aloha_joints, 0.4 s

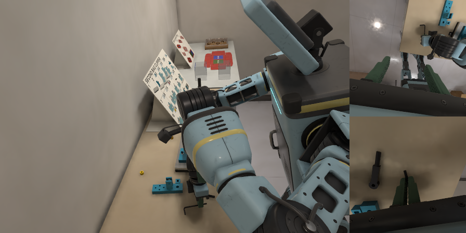R joints 82 1 -98 85 -109 78 71, 376 81 39, 1 4 -100, -28 96 4, 5. L joints 121 59 -83 122 -64 98 -113, 342 234 374, -2 -14 -99, 0 -99 14, 75. Torso joints 500. Base. Camera 292 752 851, 18 -84 -52, -98 -14 -11
[2.118, 1.028, -1.441, 2.133, -1.115, 1.703, -1.968, 0.68, 1.436, 0.017, -1.714, 1.488, -1.906, 1.359, 1.236, 0.04, 0.500, 0.000, 0.000, 0.000]

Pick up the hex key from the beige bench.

[1.980, 1.035, -1.420, 2.121, -1.121, 1.402, -2.017, 0.20, 1.480, 0.223, -1.575, 1.776, -1.876, 1.114, 0.797, 0.00, 0.500, 0.000, 0.000, 0.000]
